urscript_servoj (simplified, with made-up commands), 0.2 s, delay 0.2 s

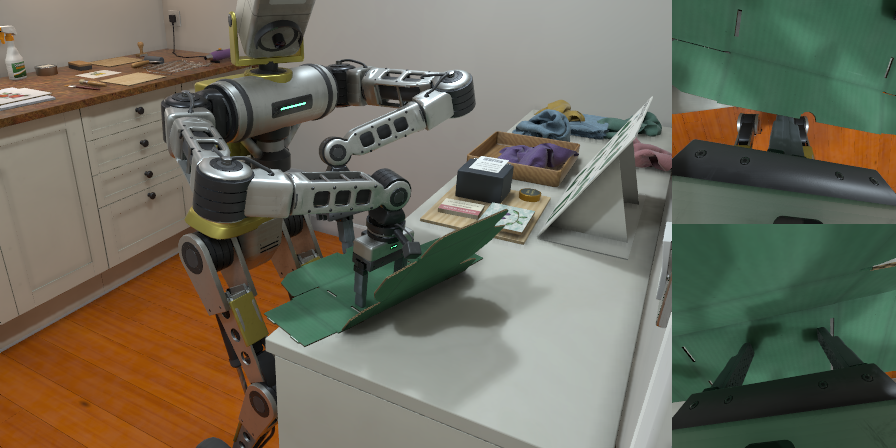R joints 84 29 -97 98 -94 82 -104, 423 -89 15, -5 1 -100, -12 -99 0, 89. L joints 95 10 -113 131 -116 75 -61, 270 -1 17, 26 -8 -96, -15 -99 4, 0. Torso joints 384. Base. Camera 976 -843 597, -60 68 -43, 75 66 1
right: servoj([1.4664, 0.5109, -1.6847, 1.7123, -1.6335, 1.4321, -1.8113])
right: rq_move(48)
left: servoj([1.6610, 0.1675, -1.9645, 2.2907, -2.0320, 1.3137, -1.0676])
left: rq_move(255)
set_torso([0.384])
set_base([0.000, 0.000, 0.0000])

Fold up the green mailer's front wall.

right: servoj([1.4434, 0.5011, -1.6978, 1.6837, -1.6348, 1.4184, -1.8393])
right: rq_move(47)
left: servoj([1.6831, 0.4448, -1.9252, 2.3660, -2.1559, 1.0798, -1.2398])
set_base([0.000, 0.000, 0.0001])
